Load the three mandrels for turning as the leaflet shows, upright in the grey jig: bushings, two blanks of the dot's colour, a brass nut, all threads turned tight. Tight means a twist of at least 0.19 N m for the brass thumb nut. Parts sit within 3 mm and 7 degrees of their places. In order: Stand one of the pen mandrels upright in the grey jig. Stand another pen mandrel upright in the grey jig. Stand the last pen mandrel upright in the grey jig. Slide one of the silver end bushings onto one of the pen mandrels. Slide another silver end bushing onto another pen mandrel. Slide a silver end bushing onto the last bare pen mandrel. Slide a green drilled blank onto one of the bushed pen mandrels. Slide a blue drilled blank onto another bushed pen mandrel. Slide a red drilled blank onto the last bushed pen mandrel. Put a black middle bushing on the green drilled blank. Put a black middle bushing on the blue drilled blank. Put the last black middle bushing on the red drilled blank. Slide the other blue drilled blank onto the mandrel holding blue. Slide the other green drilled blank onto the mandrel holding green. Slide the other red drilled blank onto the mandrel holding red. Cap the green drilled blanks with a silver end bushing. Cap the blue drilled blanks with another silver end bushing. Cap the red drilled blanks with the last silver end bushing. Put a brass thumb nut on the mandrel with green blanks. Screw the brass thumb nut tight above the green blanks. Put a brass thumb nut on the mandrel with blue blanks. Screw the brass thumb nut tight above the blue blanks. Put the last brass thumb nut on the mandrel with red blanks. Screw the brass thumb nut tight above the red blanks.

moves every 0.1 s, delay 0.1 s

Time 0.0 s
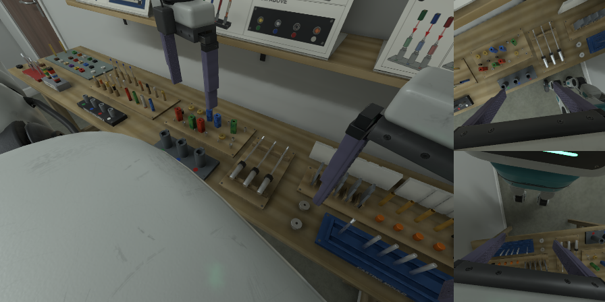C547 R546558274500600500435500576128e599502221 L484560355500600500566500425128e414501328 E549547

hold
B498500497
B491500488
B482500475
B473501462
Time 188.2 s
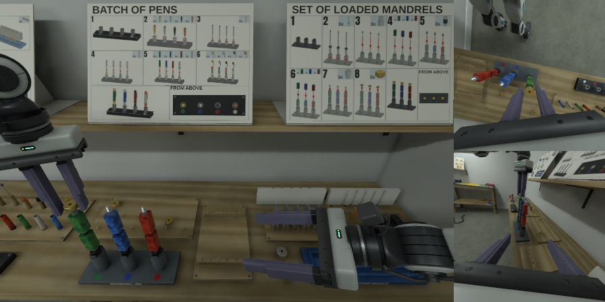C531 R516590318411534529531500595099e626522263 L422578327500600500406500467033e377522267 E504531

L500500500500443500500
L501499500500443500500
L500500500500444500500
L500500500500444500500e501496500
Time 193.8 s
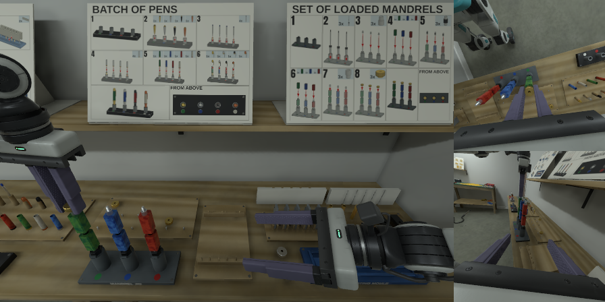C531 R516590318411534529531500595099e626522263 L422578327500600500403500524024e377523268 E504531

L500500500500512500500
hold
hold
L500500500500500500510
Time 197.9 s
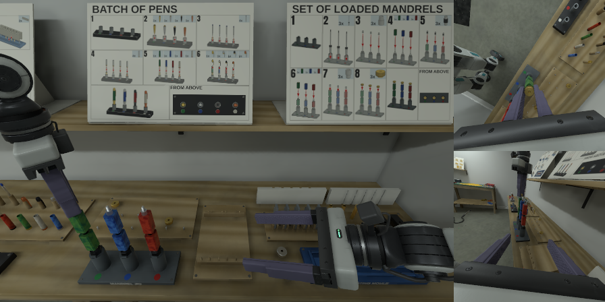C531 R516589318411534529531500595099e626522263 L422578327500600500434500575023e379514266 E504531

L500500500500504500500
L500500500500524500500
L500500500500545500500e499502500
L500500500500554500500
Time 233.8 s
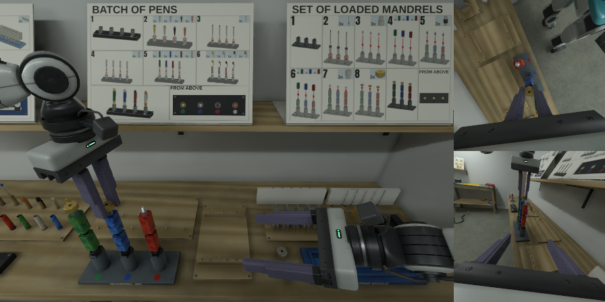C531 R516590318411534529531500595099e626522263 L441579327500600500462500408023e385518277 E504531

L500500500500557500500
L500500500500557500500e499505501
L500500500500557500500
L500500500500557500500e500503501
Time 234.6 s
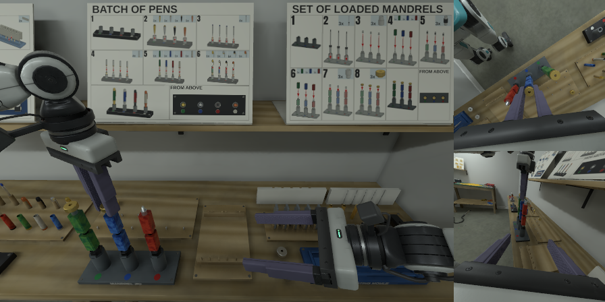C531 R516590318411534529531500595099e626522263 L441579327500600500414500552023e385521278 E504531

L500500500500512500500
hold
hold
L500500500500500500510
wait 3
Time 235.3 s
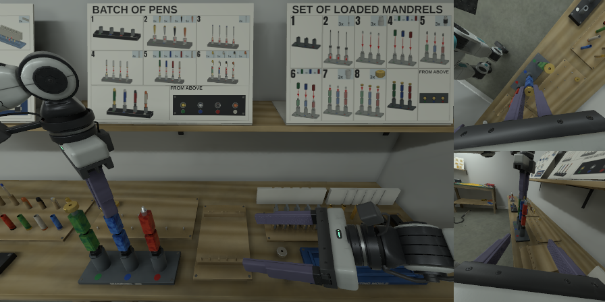C531 R516590318411534529531500595099e626522263 L441579327500600500426500568023e385521278 E504531

hold
hold
L500500500500496500500
L500500500500476500500
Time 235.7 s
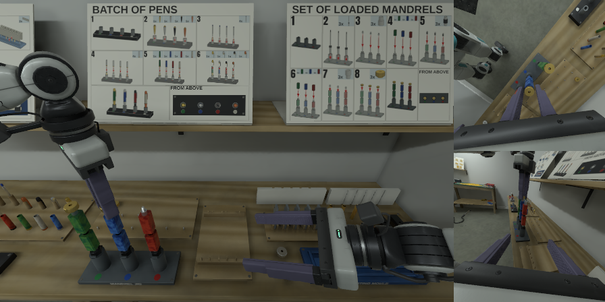C531 R516590318411534529531500595099e626522263 L441579327500600500426500567033e385521278 E504531

L500500500500454500500
L500500500500445500500e501494499
L500500500500443500500
L500500500500443500500
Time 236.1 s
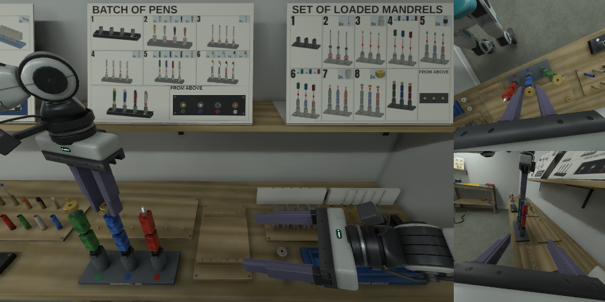C531 R516590318411534529531500595099e626522263 L441579327500600500401500517033e385521277 E504531

L500500500500443500500e501495499
L500500500500443500500
L500499500500443500500
L500500500500442500500e501494498
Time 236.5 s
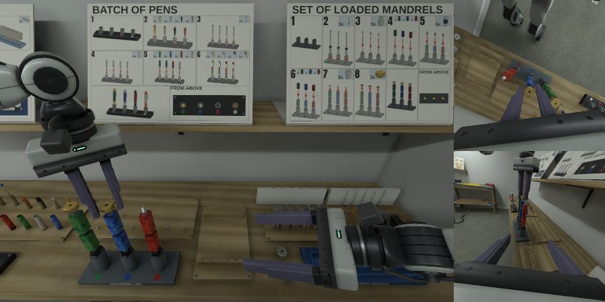C531 R516590318411534529531500595099e626523263 L441579327500600500423500436033e385519277 E504531

L500500500500442500500
L500500500500443500500
L500500500499443500500e501494499
L500500500499443500500
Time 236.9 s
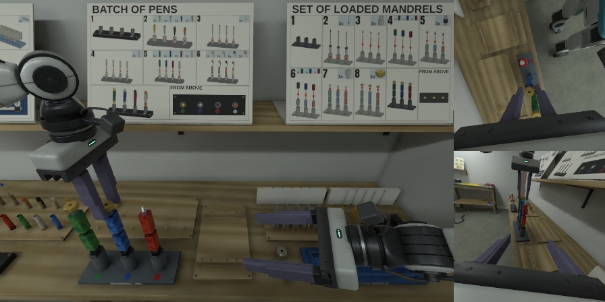C531 R516590318411534529531500595099e626522263 L441578327500600500499500400033e385517276 E504531

L500500500500443500500
L500500500500443500500e501494498
L500500500500443500500
L500500500500443500500
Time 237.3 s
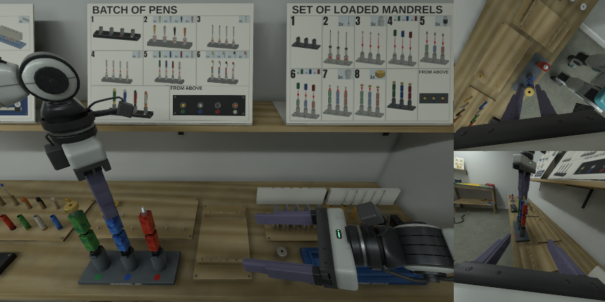C531 R516590318411534529531500595099e626523263 L441579327500600500575500434033e386514276 E504531

L500500500500443500500e502494498
L500500500500443500500
L501500500500443500500e502493498
L500500500500443500500
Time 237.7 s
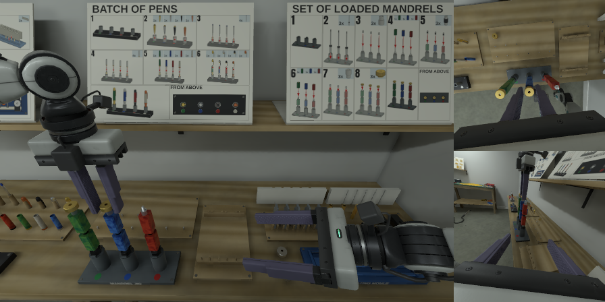C531 R516589318411534529531500595099e626522263 L441578327500600500599500514033e387512275 E504531

L500500500500443500500e501493497
L500500500500443499500
L500500500500442500500e502492497
L500500500500442500500
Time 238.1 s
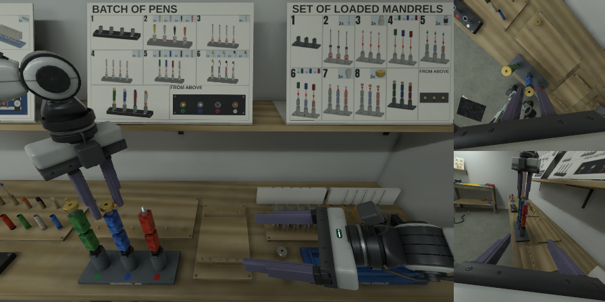C531 R516589318411534529531500595099e626522263 L441579327500600500553500585033e387509274 E504531

L500499500500443500500
L500500500500443500500e503491497
L500500500500447500478
L500500500500467500500
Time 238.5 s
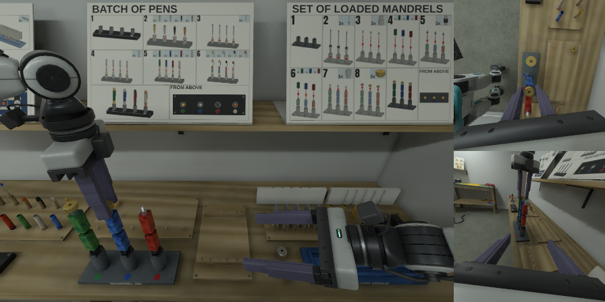C531 R516589318411534529531500595099e626522263 L441579327500600500470500595033e389505273 E504531

L500500500
hold
L500500500501504500500
L500500500501524500500
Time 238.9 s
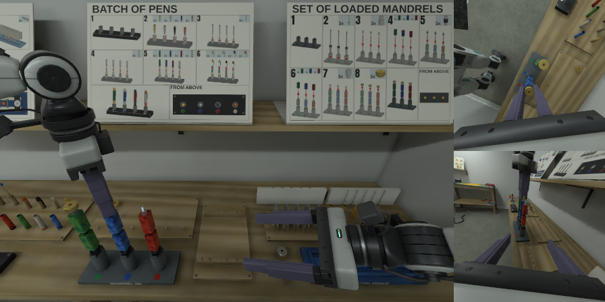C531 R516589318411534529531500595099e626522263 L441578327500600499443500582023e389504273 E504531

L500500500500545500500e497505501
L500500501500555500500
L500500500500557500500
L500500500500557500500e497507501
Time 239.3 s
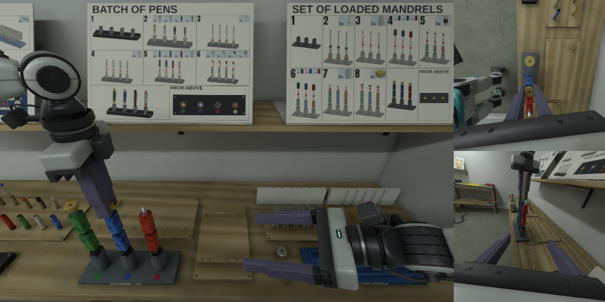C531 R516590318411534529531500595099e626522263 L441579327500600500496500600023e388507274 E504531

L500500500500557499500
L500500500500558500500e498506502
L500500500500558500500
L500500500500557500500
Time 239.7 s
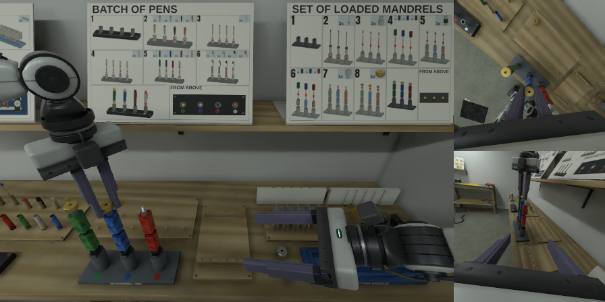C531 R516590318411534529531500595099e626522263 L441579327500600500574500568023e387510274 E504531

L500500500500557500500e498505501
L500500500500557499500
L501500500500557499500
L501500500500557500500e499505501
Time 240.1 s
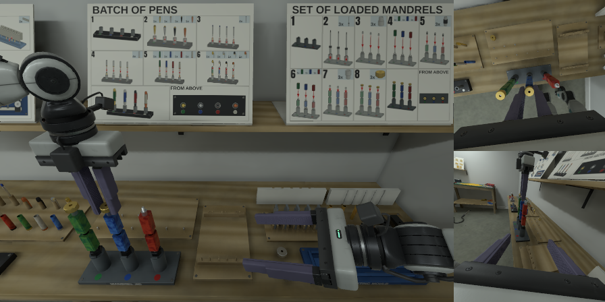C531 R516590318411534529531500595099e626523263 L441579327500600500599500488023e386513275 E504531

L501500500500557500500
L500500500500557500500e499504501
L500500500500558500500
L500500500500558500500
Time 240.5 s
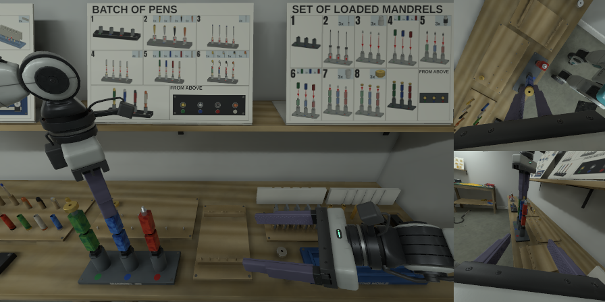C531 R516590318411534529531500595099e626522263 L441579327500600500555500417023e386515276 E504531

L500500500500557500500e500504501
L500500500500557500500
L500500500500557500500
L500500500500557500500e499504501
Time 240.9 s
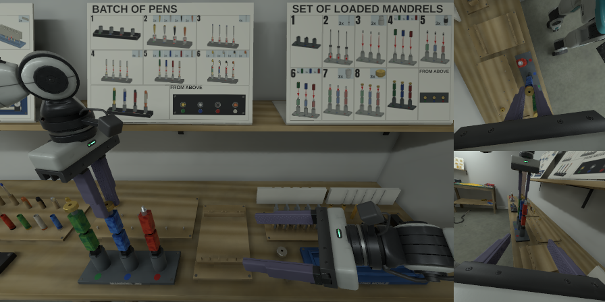C531 R516589318411534529531500595099e626522263 L441579327500600500472500404023e385517276 E504531

L500500500500557500500
L500500500500557500500e500502501
L500500500500557500500
L500500500500558500500
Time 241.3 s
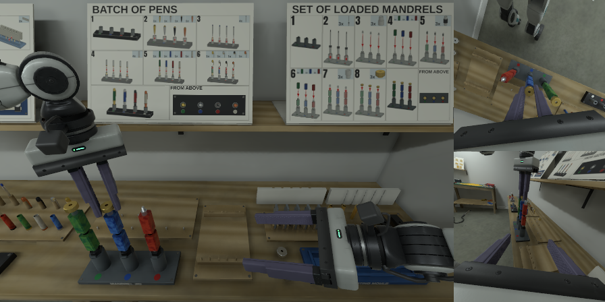C531 R516590318411534529531500595099e626522263 L441579327500600500409500459023e385519277 E504531

L500500500500558500500e500503501
L500500500500557500500
L500500500500553500500
L500500500500533500500
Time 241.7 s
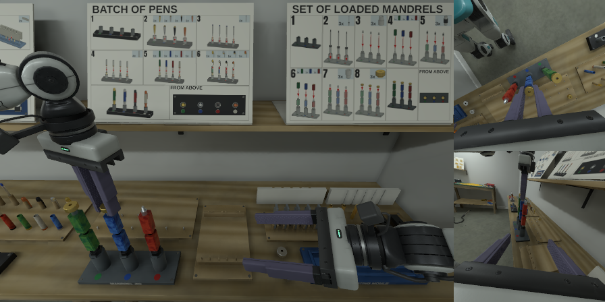C531 R516590318411534529531500595099e626522263 L441579327500600500410500543023e385521277 E504531

L500500500500512500500
hold
hold
L500500500500500500510
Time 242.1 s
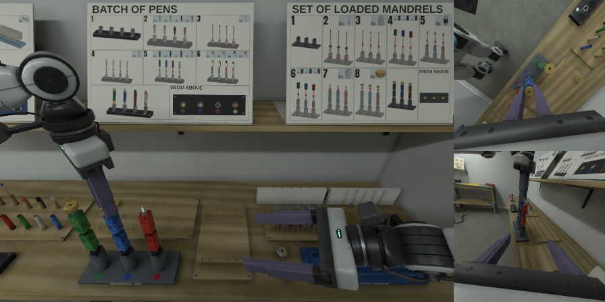C531 R516590318411534529531500595099e626522263 L441579327500600500426500568023e385522278 E504531

hold
hold
hold
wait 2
L500500500500496500500
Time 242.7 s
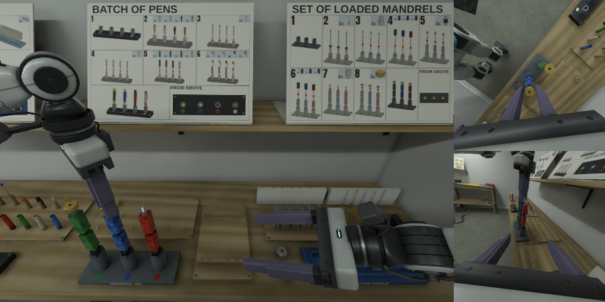C531 R516590318411534529531500595099e626522263 L441579327500600500426500568033e385522278 E504531

L500500500500476500500e501494499
L500500500500454500500
L500499500500445500500
L500500500500443500500
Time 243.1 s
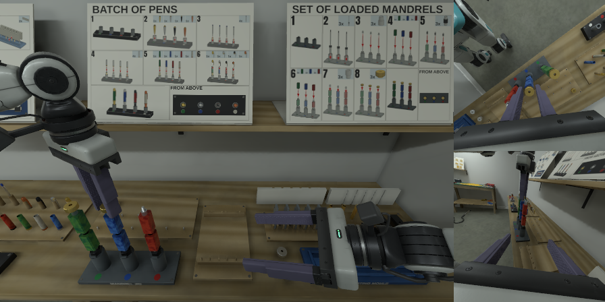C531 R516590318411534529531500595099e626522263 L441579327500600500407500538033e385521277 E504531

L500500500500442500500e501495499
L500500500500443500500
L500500500500443500500
L500501500500443500500e501494499
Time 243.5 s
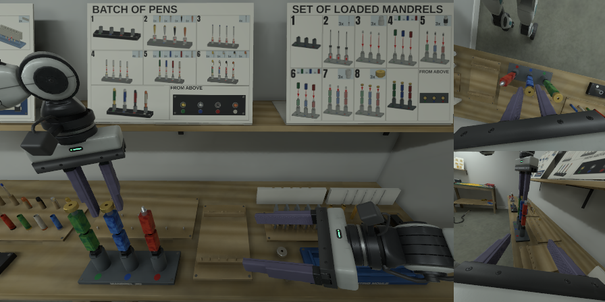C531 R516590318411534529531500595099e626522263 L441579327500600500407500464033e385519277 E504531

L500500500500443500500
L500499500500443500500
L500500500500443500500e502494499
L500500500500443500500
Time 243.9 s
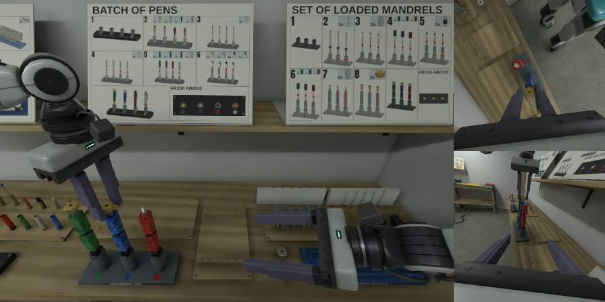C531 R516590318411534529531500595099e626523263 L441579327500600500477500403033e385518276 E504531

L500500500500443500500
L500500500499442500500e501495499
L500500500499442500500
L500500500500443500500e501494498
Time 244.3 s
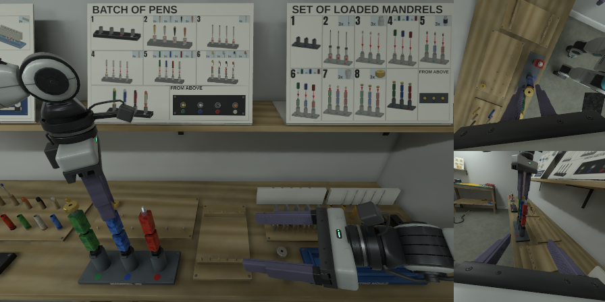C531 R516590318411534529531500595099e626522263 L441579327500600500550500414033e386515276 E504531

L500500500500443500500
L500500500500443500500e501494498
L500500500500443500500
L500500500500443500500e502491497
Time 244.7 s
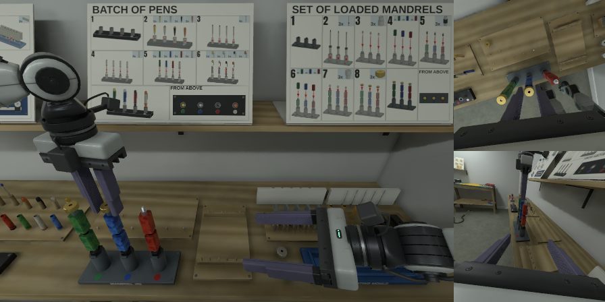C531 R516590318411534529531500595099e626522263 L441579327500600500600500493033e386513275 E504531

L500500500500443500500
L500499500500443500500
L500500500500443500500e501494498
L500500500500443500500
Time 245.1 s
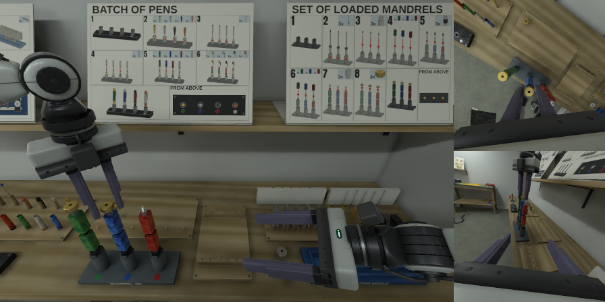C531 R516590318411534529531500595099e626522263 L441579327500600500570500571033e387510275 E504531

L500500500500443500500e502492497
L500500500500443500500
L500500500500443500500
L500500500501447500479e503492497
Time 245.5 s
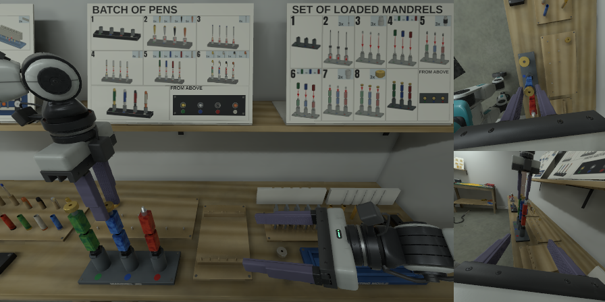C531 R516590318411534529531500595099e626522263 L441579327500600500502500600033e388507274 E504531

L500500500501467500500
L500499500500488500500
L500500500
hold
